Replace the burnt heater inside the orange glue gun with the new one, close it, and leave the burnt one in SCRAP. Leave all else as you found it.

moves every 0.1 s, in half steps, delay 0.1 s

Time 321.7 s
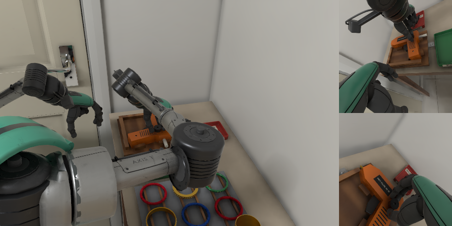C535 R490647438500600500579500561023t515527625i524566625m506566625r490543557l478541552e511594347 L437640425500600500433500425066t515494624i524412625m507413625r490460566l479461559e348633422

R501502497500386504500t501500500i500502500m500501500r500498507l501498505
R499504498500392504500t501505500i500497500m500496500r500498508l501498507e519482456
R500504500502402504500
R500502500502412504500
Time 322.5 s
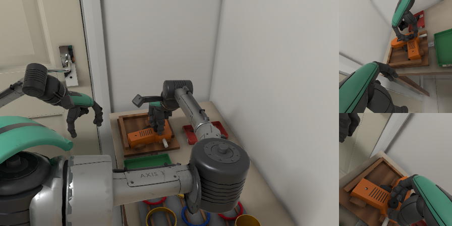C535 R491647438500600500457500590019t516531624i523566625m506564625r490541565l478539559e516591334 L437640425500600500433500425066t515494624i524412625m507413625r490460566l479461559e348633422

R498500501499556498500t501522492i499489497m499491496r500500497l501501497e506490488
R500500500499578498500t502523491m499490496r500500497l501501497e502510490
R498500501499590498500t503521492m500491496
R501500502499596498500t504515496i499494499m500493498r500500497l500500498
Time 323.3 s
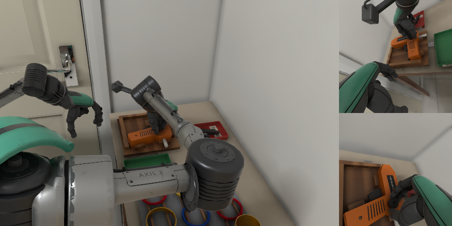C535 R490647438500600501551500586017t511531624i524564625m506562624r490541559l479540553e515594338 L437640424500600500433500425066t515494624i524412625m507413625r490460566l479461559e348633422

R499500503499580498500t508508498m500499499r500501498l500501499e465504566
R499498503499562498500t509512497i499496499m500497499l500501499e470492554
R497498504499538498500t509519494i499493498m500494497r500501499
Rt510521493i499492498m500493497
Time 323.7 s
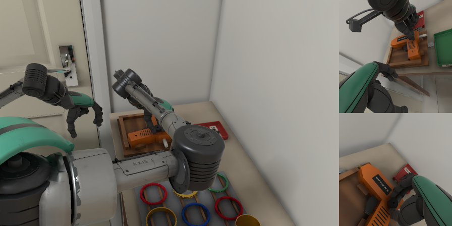C535 R490647438500600501588500547018t511531623i523565624m506562624r490542556l478541551e509595350 L437639424500600500433500425066t515494624i524412625m507413625r490460566l479461559e348633422

Rt510521493i499491498m500493498
Rt511520493
Rt511519494
R498500505498508501500t511515496i498494499m499496499
R498500505498528501500t511511497i498496499m500498499
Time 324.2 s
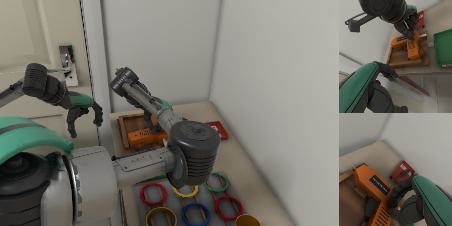C535 R490647437500600501592499540016t511532623i524564625m506561624r490542556l478541551e507595352 L437640424500600500433500425066t515494624i524412625m507413625r490460566l479461559e348633422

R498500505500548500500t509508498i499497499m499500500
R498500505499556498500t507506499i500498499m500501500
R498500505499550498500t506505499i500499499m500502500l500500501
R498500505498530501500m500501500r499500501e479498526
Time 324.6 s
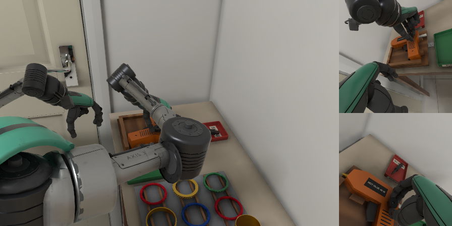C535 R490647438500600501599500515018t512530624i523564625m505562624r490542556l478541551e503597357 L437640424500600500433500425066t515494624i524412625m507413625r490460566l479461559e348633422

Rt506508498i499498499m500498499
Rt504512497i499495499m500494498
Rt505520494i499492498m500491497
R500498500500498500500t504520493i499491498
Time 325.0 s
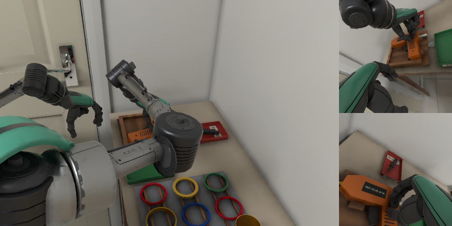C535 R490648438500600500600500501018t516531624i523564624m505563624r489542557l478542552e501596360 L437640424500600500433500425066t515494624i524412625m507413625r490460566l479461559e348633422

R500500500500482500500t501508498i500497499m500497499
R503500501498458501500t500499500i500501500m500501500
R503500501499426503500t500498500i500502500m500502500
R502502499499400503500t499498500i500503500m500503500e556482427
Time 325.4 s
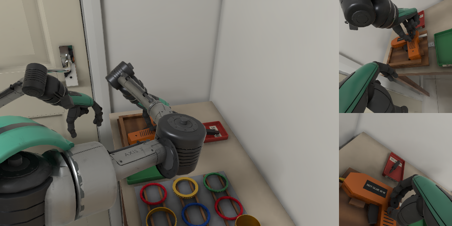C535 R490647438500600500598500520020t517529624i523565624m505564625r489542557l478542552e505595355 L437640425500600500433500425066t515494624i524412625m507413625r490460566l479461559e348633422

R501502497499386503500t499498500i500503500m500503500
R502502495499382503500t499498500
R503502496499382503500t498498500i500499500e539486419
R503502496500384504500t498501500i500502501m501500501r500498505l501498504
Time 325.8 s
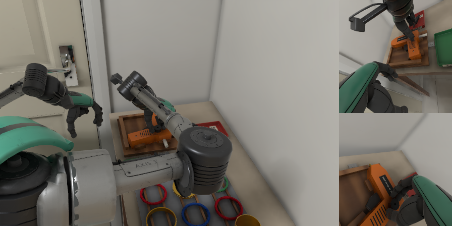C535 R490647438500600500564500577025t517527624i523568624m505567625r489542557l478542552e513593343 L437640425500600500433500425066t515494624i524412625m507413625r490460566l479461559e348633422

R501502497500392504500t498500500i500498501m501496501r501498509l501497508e518478458
R499502498502402504500i500498501l501498507
R500502500502410504500i500496500m500498500
R500502500502422504500t501510498i500497499m500496498r500500501
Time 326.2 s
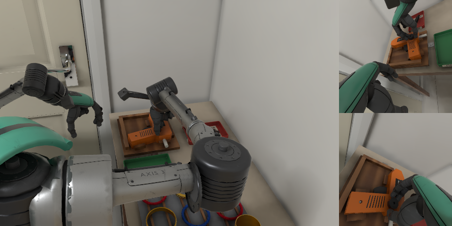C535 R491647438501600499495501600023t515527624i523566625m506564626r490540565l479539559e517589333 L438639424500600500433500425066t515494624i524412625m507413625r490460566l479461559e348633422

R498502501502440504500t503529490i499488496m499488494r500500498l500501498
R500500500501480502500t504533487i498486495m499486493r500500497l501500497
R500500500500522500500t502525491i499488496m500490496e503488496
R499500498499558498500t501522492m500491497r500500497l501501497e506492488
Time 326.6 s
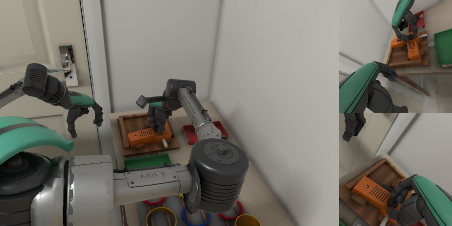C535 R491647438500600500458500591016t516531624i524564625m505561624r490540564l479539558e516591334 L438640425500600500433500425066t515494624i524412625m507413625r490460566l479461559e348633422

R500502500499580498500t501518494i499492498m500493497r500500497l500500498e500512491
R498502501499592498500t503514496i498494499m500494498l500500498
R500502500499596498500t506510497i498497499m500496498r500500497l500500498
R498502501499596498500t508506499i499498500m500497499l500501498
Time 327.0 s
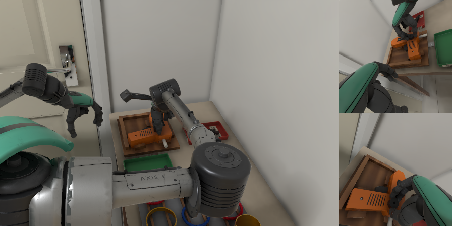C535 R491647438500600500505500600016t510532623i524563625m506562625r491540561l479540555e517592333 L437639424500600500433500425066t515494624i524412625m507413625r490460566l479461559e348633422

R498500501499596498500t509504500i499499500m500499500r499501497l500501498
R495500503498596496500t509503500i499499500
R493500503498594496500t509502500i499500500m500501501r499502499l500501499e465510574
R495500504498580496500t506503500m500502501r500501501l500500501e466502567
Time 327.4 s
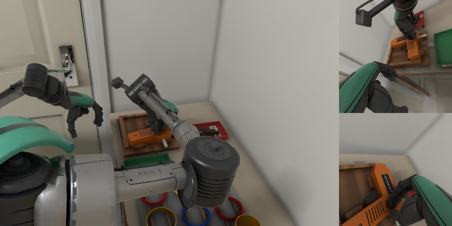C535 R491647437499600500565500576017t512530624i524564625m506561624r490541558l479540553e513595341 L438640424500600500433500425066t515494624i524412625m507413625r490460566l479461559e348633422

R497500504499560498500t505503500i500501500m500501500r500500502
R499500503499534498500r500500503l501499502e482494531
R500500500497514499500l501499502
Rt503505499m500498499r500500502
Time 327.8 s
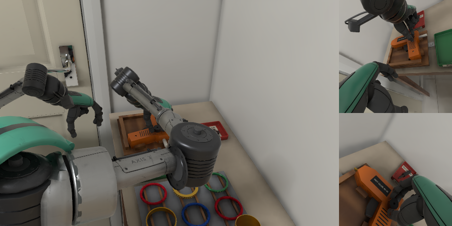C535 R490647438500600501591499541021t514528625i523565625m506563625r490541560l479540554e508595352 L437639425500600500433500425066t515494624i524412625m507413625r490460566l479461559e348633422

Rt503506499i500499500m500497499r500499500
R498500501500500500500i500498500r500500499l500501499
Rt503508498m500496499r500501498l500501498
R500500500i500498499r500501497
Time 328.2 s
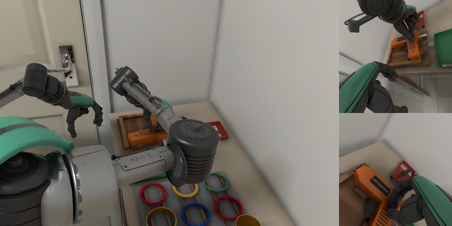C535 R490647438500600500592500540020t514529625i524565625m506563625r490541560l479541554e508595352 L437640424500600500433500425066t515494624i524412625m507413625r490460566l479461559e348633422

R501500502500510500500t503505498i500499499m500498499
R501500502500532500500t503504499r500500499
R499500503500548500500t504505499m500497499r500500501l500500501
R497500504499556498500t504511498i499498500m500495498
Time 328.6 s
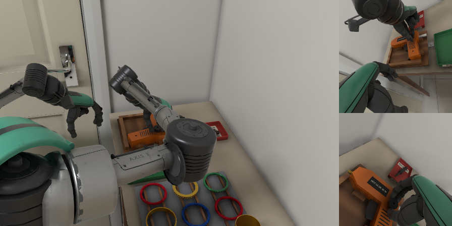C535 R490647438500600501596500528020t514528624i524564624m506563625r490542558l479541553e506595354 L437640424500600500433500425066t515494624i524412625m507413625r490460566l479461559e348633422

R498500501499548498500t504517495i499495499m500492497r500501500l501500500
R498498501499528498500t503519494i499493498m500490496r500501498l500501498
Rt503516495
Rt503514496i499495499m499491496r500501498
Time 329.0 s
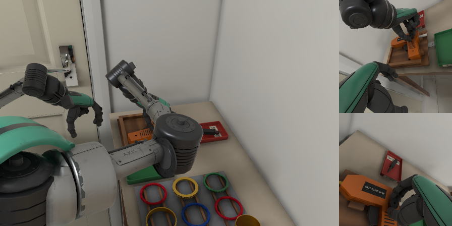C535 R490648438500600500600500501018t515531624i524563624m507563625r490543558l478541553e501597360 L437640425500600500433500425066t515494624i524412625m507413625r490460566l479461559e348633422

Rt504513496i499496499l500500499
Rt504512497m499492497r499500499
Rt503510497i500497499m500493497
Rt503510498
Rt503509498m500493498
R500498500i499498500
Rt503508498m500495498
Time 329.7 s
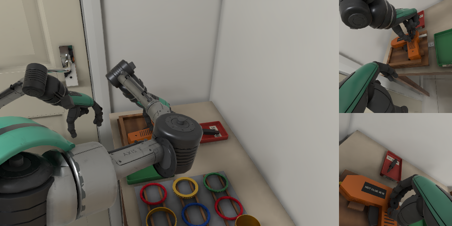C535 R490647438501600500600499501018t515530624i524563625m506563625r489543556l478541551e500597360 L437640425500600500433500425066t515494624i524412625m507413625r490460566l479461559e348633422

Rt503507498i499499500m500496498
Rt503505499i500500499
Rt502505499r500499502l501499502
Rt503511497i500496499m500492497
Rt503520494i499492498m499489495
Rt504529489i498488497m499485493l500501500
R500498500500502500500t504528489r500501498l500501499
R500498500500514500500t504525491i498490497l500501498e492494511
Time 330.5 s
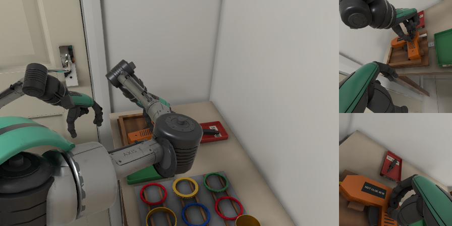C535 R490647438501600500600499502017t515531624i524563624m506562625r490542558l478541553e500597360 L437640425500600500433500425066t515494624i524412625m507413625r490460566l479461559e348633422

R500498500500528500500t504523492i498491497m500487494e483490521
R500498500500538500500t504520493i499492497m500489495e479484526
R500498500500540500500t504517494i499494498m500491496e477484526
R500498500500528500500t505514496i499496499m500492497r500501499
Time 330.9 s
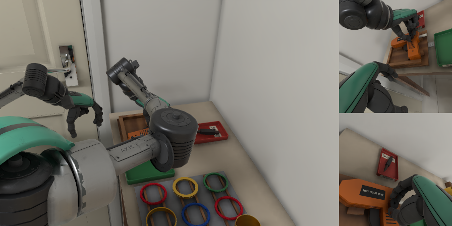C535 R490648438500600500599500486017t514531624i524562625m506563625r490543556l478542551e498596363 L437640425500600500433500425066t515494624i524412625m507413625r490460566l479461559e348633422

R500498500t505513496
Rt506513496m499490496
Rm499490496
Rt507514496
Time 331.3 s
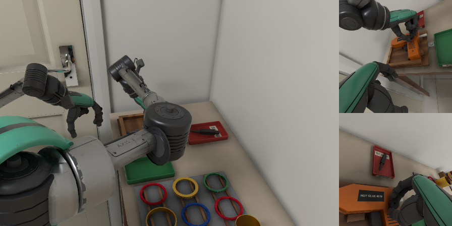C535 R490647438500600500597500474018t513530624i524563625m506563625r490543556l478542551e496594365 L437640425500600500433500425066t515494624i524412625m507413625r490460566l479461559e348633422

Rt504508498i500498499m500495498
Rt500501500i500499500m501500500
Rt500499500i500501500m500501500
Rt500499500i500502500m500502500
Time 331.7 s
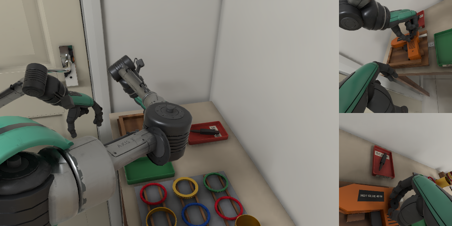C535 R490647438500600500597500474020t513529624i524563625m506564625r490543556l478542551e496594365 L437640425500600500433500425066t515494624i524412625m507413625r490460566l479461559e348633422

Rt500498500i500503500m500502500
Rt500498500i500503500m500502500
Rt501496500i500504500m500504500r500499502l500499501
Rt502496500r500498506l500499503
Rr500499504
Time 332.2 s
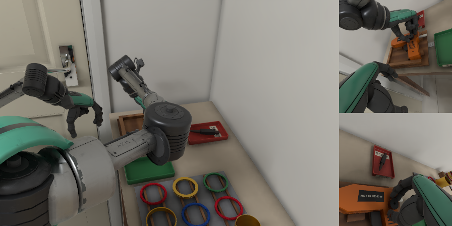C535 R490647438500600500597500474029t514525624i524568625m506569625r490542558l478541552e496594366 L437640425500600500433500425066t515494624i524412625m507413625r490460566l479461559e348633422

Rt501499500i500501501r500498506l501499506
R500500500500494500500i500501501r500499505l501500503e505490497
R500500500500480500500l500500503e515478490
R502500499500462500500l500500502
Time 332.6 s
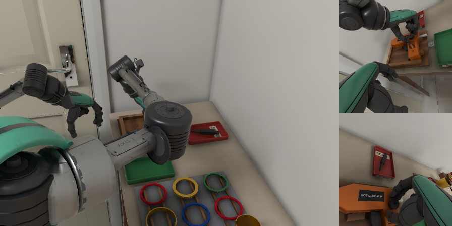C535 R490648438500600500598500479031t514524624i524570626m506570625r490541565l478540557e497592365 L437640425500600500433500425066t515494624i524412625m507413625r490460566l479461559e348633422

R501500497500442500500r500500501e539476466
R501500497501436502500
R501500497501446502500
R500500500500464500500r500500501
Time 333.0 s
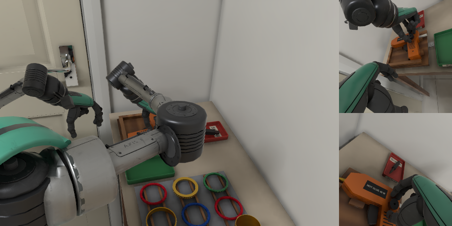C535 R490647438500600500598500518031t514524624i524570626m506570625r490541565l478540559e504589358 L437640424500600500433500425066t515494624i524412625m507413625r490460566l479461559e348633422

R500500500500482500500l501499501
hold
hold
Rt501505500i500494500m500495500
hold
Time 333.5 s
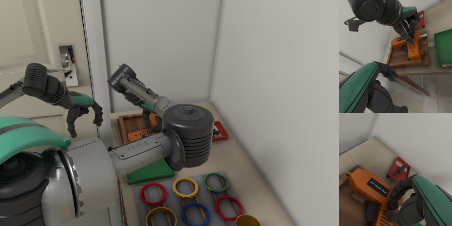C535 R490647438500600500596500526031t514524624i524569626m506570625r490540566l479539559e506589356 L437640425500600500433500425066t515494624i524412625m507413625r490460566l479461559e348633422

Ri500494500m500495500
Rt500504499i499497499m500499499
Rt502517495i499492497m500493497r500500498l500500498
Rt503529489i498486495m500488494r500500497
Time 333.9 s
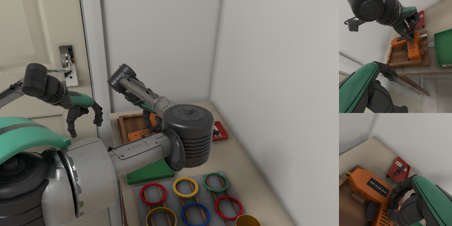C535 R490647438500600500597500526021t515528624i524564626m506564625r490540566l479539559e506589356 L437640425500600500433500425066t515494624i524412625m507413625r490460566l479461559e348633422

R500498500500506500500t505537483i497481492m499484492l501500497
R500498500500520500500r500500497
R501498502500540500500t506534485i497481493m499484493r500500497l501501497
R501498502500558500500t507529488i498484494m500486494
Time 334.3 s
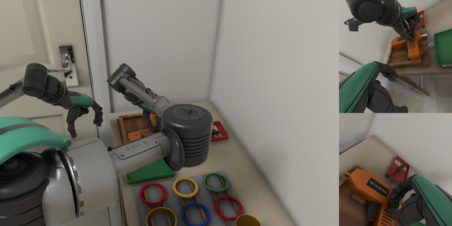C535 R490648438500600500598500521017t513531623i523562625m505563624r490540563l479539557e505589357 L437640425500600500433500425066t515494624i524412625m507413625r490460566l479461559e348633422

R500498500499564498500t508525491i498487496m500489496r500500497l500500498e459502544
R498498501499556498500t508521493i498491497m500491497l500500498e463490538
R500496500499538498500t507517495i498494498m500492497r500501497l500500498
Rt507513497i498496499m500494498l500501498
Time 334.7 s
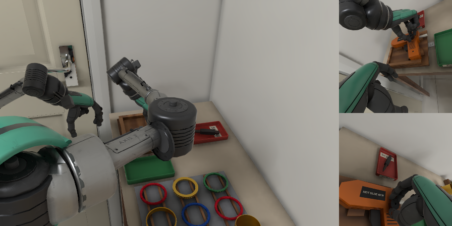C535 R490648438500600500598500481016t512530623i524560625m506564625r490540560l479540554e498590365 L437640425500600500433500425066t515494624i524412625m507413625r490460566l479461559e348633422

Rt508511497i499497499m500494498r500501497l500501498
Rt508510497i499497499r500501498
Rl500501499
Rt505510498e501492502
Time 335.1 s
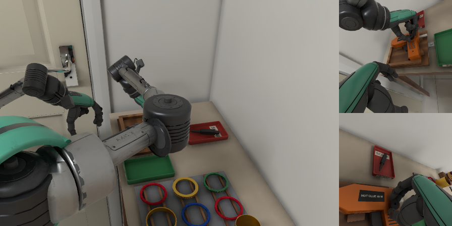C535 R490648438500600500597500474018t513530624i524561625m506564625r490541557l478541551e496590366 L437640425500600500433500425066t515494624i524412625m507413625r490460566l479461559e348633422

Rt501504499i500499499m500498499
R500496500500502500500t499500500i500501500m500501500r500499500l500499501e499486503
Rt499499500
Rt500499500i500502500m500502500
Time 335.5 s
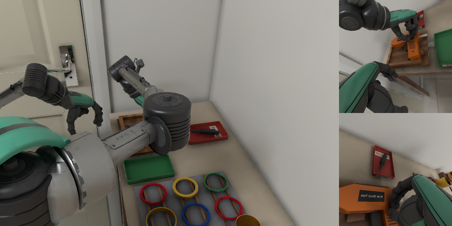C535 R490648438500600500597500474019t513529624i524561625m506565625r490542557l478541551e496588366 L437640425500600500433500425066t515494624i524412625m507413625r490460566l479461559e348633422

Rt500498500i500502500m500502500
Rt500495500i500507500m500505500r500500501
Rt501491500i500512500m500509500r500499502l500500503
Rt502492500r500501505l501499503
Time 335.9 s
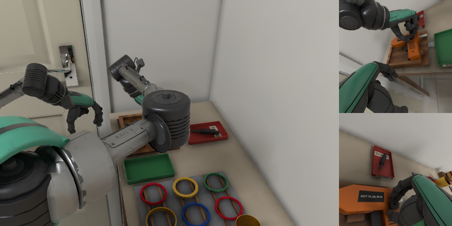C535 R490647438500600500596500474031t513523624i524569625m506570625r490541558l478540552e496587367 L437640425500600500433500425066t515494624i524412625m507413625r490460566l479461559e348633422

Rr500499504l501498504
Rr500500503l501499504
Rr500500502l500500504
Rr500500502
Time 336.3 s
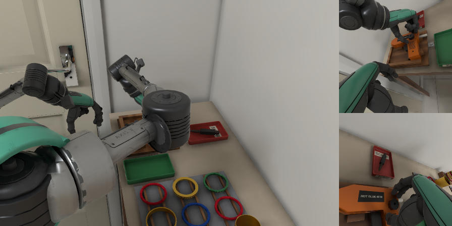C535 R490647438500600500596500474042t515518624i524575625m506575625r490540562l479539558e496587367 L437640425500600500433500425066t515494624i524412625m507413625r490460566l479461559e348633422

Rr500500502
R500498500r500500502e500490500
R500494500r500500502l501500501e500486500
R500486500t500497500i499503500m500503500
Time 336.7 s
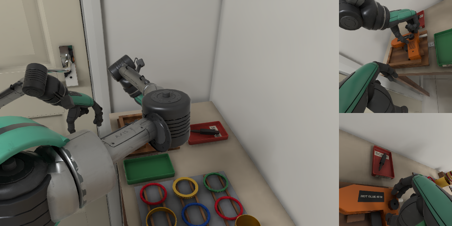C535 R490647438500600500596500474042t515518624i524575625m506575625r490540564l478539559e496587367 L437640425500600500433500425066t515494624i524412625m507413625r490460566l479461559e348633422

R499482498t500492500i499509500m500509500
R500478500t500487500i500514500m500514500e504480498
R499464498e504458498
R498446496500496500500i500506500e505440496
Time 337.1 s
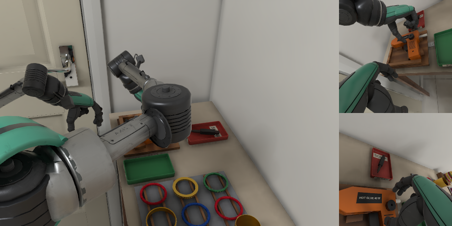C535 R490642438500600500596500474065t514507624i524588625m506588625r490540566l479539560e496582367 L437640425500600500433500425066t515494624i524412625m507413625r490460566l479461559e348633422

R492430484500488500500e512426483
R484428470500480500500e518420472
R474428455500470500500e522414458
R471432448498464501500
